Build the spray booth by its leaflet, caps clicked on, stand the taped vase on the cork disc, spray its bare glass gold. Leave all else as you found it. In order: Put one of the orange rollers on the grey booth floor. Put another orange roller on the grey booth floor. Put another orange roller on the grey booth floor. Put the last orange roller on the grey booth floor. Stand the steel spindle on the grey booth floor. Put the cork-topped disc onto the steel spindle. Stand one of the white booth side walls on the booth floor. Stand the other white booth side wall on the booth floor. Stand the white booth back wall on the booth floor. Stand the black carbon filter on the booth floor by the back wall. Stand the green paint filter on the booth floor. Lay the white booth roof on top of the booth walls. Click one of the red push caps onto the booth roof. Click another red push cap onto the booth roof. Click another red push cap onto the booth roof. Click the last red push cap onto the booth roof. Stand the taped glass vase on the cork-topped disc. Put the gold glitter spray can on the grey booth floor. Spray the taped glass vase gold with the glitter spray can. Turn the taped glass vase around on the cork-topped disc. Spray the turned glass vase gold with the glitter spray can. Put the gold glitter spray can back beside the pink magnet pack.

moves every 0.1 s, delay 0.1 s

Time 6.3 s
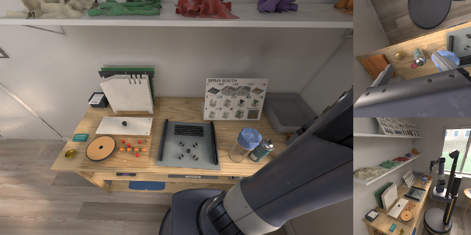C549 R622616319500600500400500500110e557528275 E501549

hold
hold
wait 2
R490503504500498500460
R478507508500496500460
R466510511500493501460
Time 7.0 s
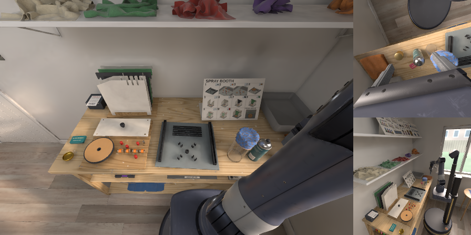C548 R618618322500600500400500497101e556528275 E500549

R458513512500491501460
R452515511500490501460
R451516510500490501460
R450516508500489501466
R450517507499488501500
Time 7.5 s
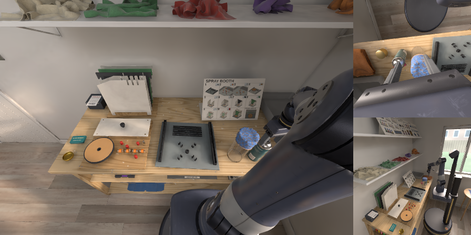C548 R591627328499600500403499477052e546526272 E500549

R451517506499488501500
R453516505500489502500
R456515503500489502500
R457515502500488501500
R455516503500487500500
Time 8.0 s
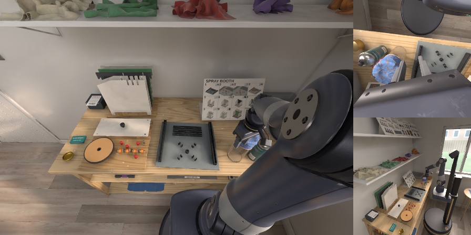C548 R566636331498600498410498456036e541526270 E500549

R452517503500486501500
R451516504499486501500
R450516505499485501500
R450516506500484500500
R451515506500485500500
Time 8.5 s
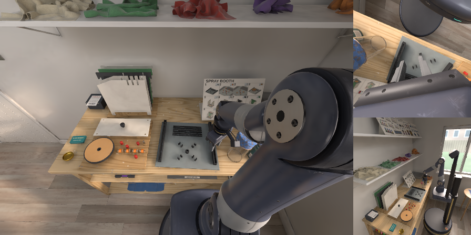C548 R538645333500600496426498433036e538526276 E500549

R451515507500485501500
R451515509500485501500
R450515510501486501500
R451514510501486501500
R451514511501486501500
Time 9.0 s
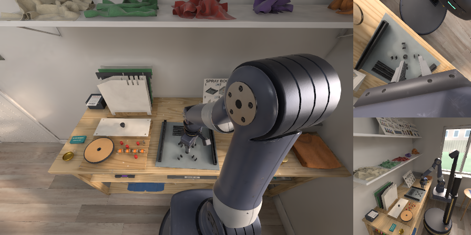C548 R513653337501600497445498416036e531529286 E500549

R451516511500487501500
R451517511500487501500
R451517511501488501500
R450518511501488501500
R451519510501488501500
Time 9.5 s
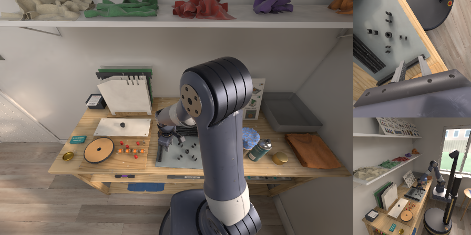C548 R483663343502600498470499405036e512538301 E500549

R452520509501489502500
R452521508501489502500
R452522507501489501500
R454523506500490501500
R460522504500491501500
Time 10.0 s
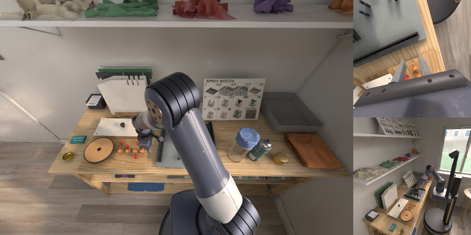C548 R459673346501600499488499401036e497548307 E500549

R467519502501493501500
R476514500501495501500
R484509500501496501500
R493504500
R499501500
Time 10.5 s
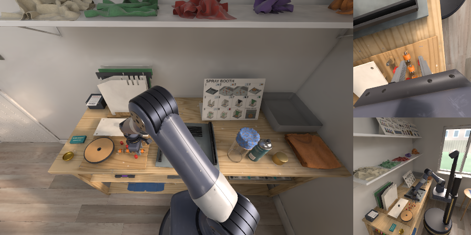C548 R445682347501600500499500400036e486559309 E500549

hold
hold
hold
hold
R501498499
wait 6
R504504505
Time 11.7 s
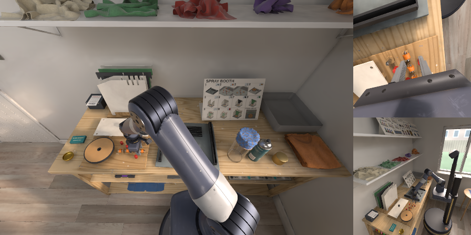C548 R445682347500600500499500400036e486559309 E500549

R507510510
R506515510
R504518506
R503516502
R502511500
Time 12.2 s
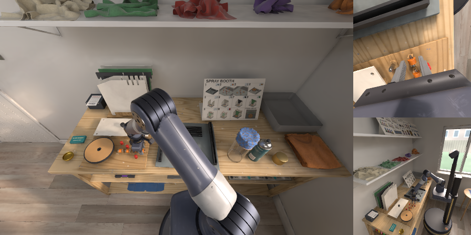C548 R447689351500600500499500400036e485564313 E500549

R501506500
hold
hold
R501499499500500501474
R501499499
